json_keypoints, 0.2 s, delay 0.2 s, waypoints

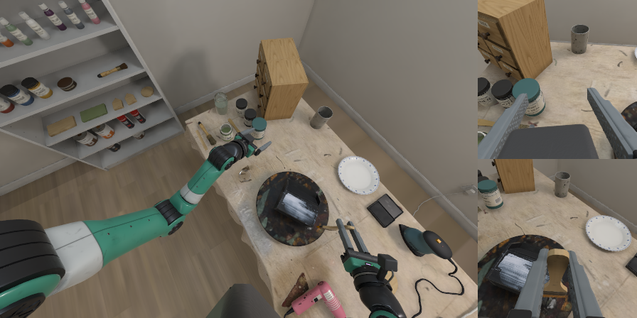R 465 -211 307, 69 41 -60, 51 -86 0, 23. L 534 199 271, 84 0 -54, 0 -100 0, 80. Base. Camera 240 39 851, 26 25 -93, 69 -72 0
{"right": {"points": [382.1, -260.0, 378.4, 453.9, -192.2, 306.9, 476.0, -229.6, 306.8]}, "left": {"points": [433.4, 199.2, 335.6, 534.3, 149.2, 270.7, 534.4, 249.2, 270.7]}, "base": [0.0, 0.0, 0.000]}

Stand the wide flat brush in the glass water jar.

{"right": {"points": [382.7, -260.2, 378.3, 455.1, -193.7, 306.7, 475.4, -228.2, 306.4]}, "left": {"points": [433.7, 199.6, 335.8, 534.7, 149.6, 270.9, 534.7, 249.6, 270.9]}, "base": [8.4, 4.5, 0.023]}
